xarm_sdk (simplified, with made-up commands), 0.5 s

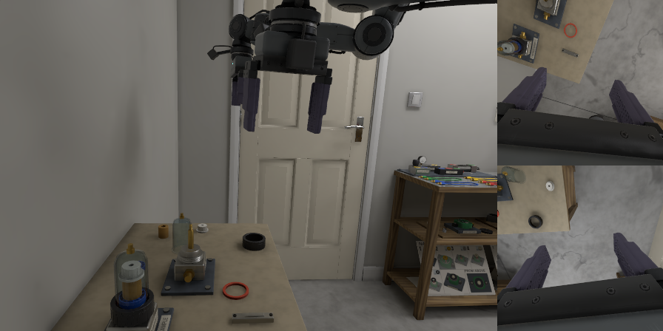R 500 -409 366, 4 5 -100, 12 -99 -4, 94. L 456 70 324, 3 -11 -99, -98 -18 -1, 94. Base. Camera 545 514 344, -9 -98 -19, -100 8 4
right.set_servo_cartesian([500.3, -408.7, 366.4, -177.5, -2.6, 6.6])
right.set_gripper_position(850)
left.set_servo_cartesian([456.0, 70.5, 323.9, -179.2, -6.4, -79.8])
left.set_gripper_position(850)
base.move(0.0, 0.0, 0.0)

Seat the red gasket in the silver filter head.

right.set_servo_cartesian([461.7, -408.3, 365.8, -177.5, -2.6, 6.6])
left.set_servo_cartesian([455.8, 70.5, 323.9, -179.2, -6.4, -79.8])
